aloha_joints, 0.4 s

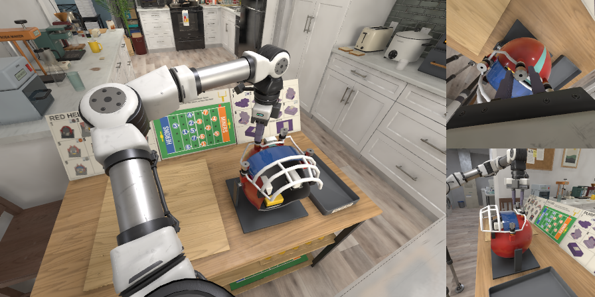R joints -8 111 86 94 69 92 -131, 625 -346 324, 0 0 -100, 69 -72 0, 32. Torso joints 687. Base. Head -25 43. Camera 245 -35 704, 66 -31 -68, -43 -90 0
[-0.137, 1.939, 1.498, 1.644, 1.202, 1.613, -2.289, 0.29, 0.687, 0.000, 0.000, 0.000, -0.443, 0.751]

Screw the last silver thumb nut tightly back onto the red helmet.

[-0.135, 1.956, 1.517, 1.639, 1.184, 1.598, -2.839, 0.00, 0.688, 0.000, 0.000, 0.000, -0.446, 0.750]
